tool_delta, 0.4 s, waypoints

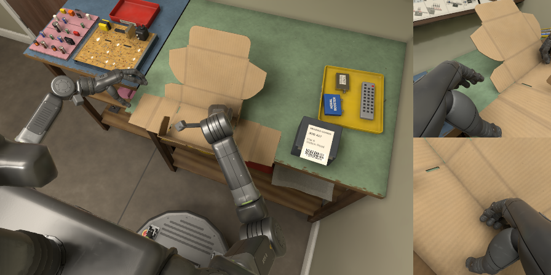R -30 824 431, 0 100 0, 5 0 100, 67, tips 15 6 124, 21 88 125, 4 88 124, -13 88 122, -28 90 109. L -306 774 550, 61 79 -6, -64 44 -63, 85, tips 15 4 124, 21 -95 127, 5 -98 125, -12 -98 121, -28 -99 105. Base. Camera 1621, -7 90 43, 100 7 0

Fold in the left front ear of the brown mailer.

R500494518505500500498t501501500i501499500m500498501r500500500l500500500 L466413518533534448497t500497500i500494498m500502500r500500500l500501500 B501500500
